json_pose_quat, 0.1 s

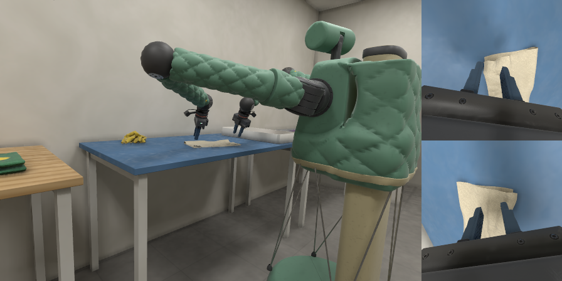R 627 -40 879, 43 -16 -89, -90 -7 -43, 33. L 676 263 871, 36 -6 -93, 79 -51 34, 32. Base. Camera -354 1129 1040, 72 -68 -14, -69 -73 4
{"right": {"position": [0.627, -0.040, 0.879], "rotation": [0.095, -0.697, 0.677, -0.217], "gripper": 0.033}, "left": {"position": [0.676, 0.263, 0.871], "rotation": [0.118, 0.857, 0.480, 0.147], "gripper": 0.032}, "base": [0.000, 0.000, 0.000]}

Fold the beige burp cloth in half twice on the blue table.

{"right": {"position": [0.636, -0.036, 0.888], "rotation": [0.069, -0.736, 0.651, -0.172], "gripper": 0.036}, "left": {"position": [0.677, 0.264, 0.876], "rotation": [0.086, 0.891, 0.427, 0.129], "gripper": 0.035}}
